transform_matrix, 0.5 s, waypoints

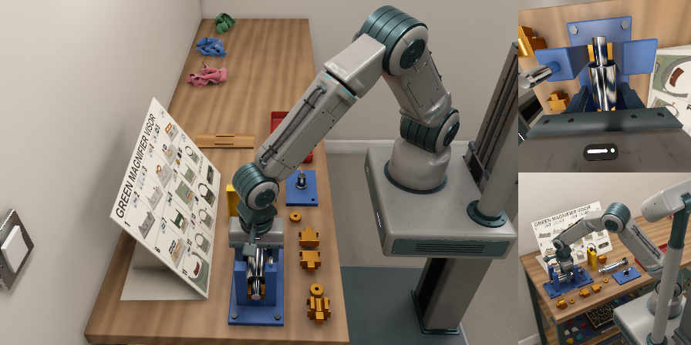R 474 320 926, 0 0 -100, 100 0 0, 63. Base. Camera 431 913 1684, 4 -76 -65, -100 -4 -2
matrix: -0.005 1.000 0.005 0.474 1.000 0.005 0.003 0.320 0.003 0.005 -1.000 0.926; gripper: 0.063
base: 0.000 0.000 0.000

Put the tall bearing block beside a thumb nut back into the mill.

matrix: -0.005 1.000 0.004 0.470 1.000 0.005 0.000 0.322 0.000 0.004 -1.000 0.987
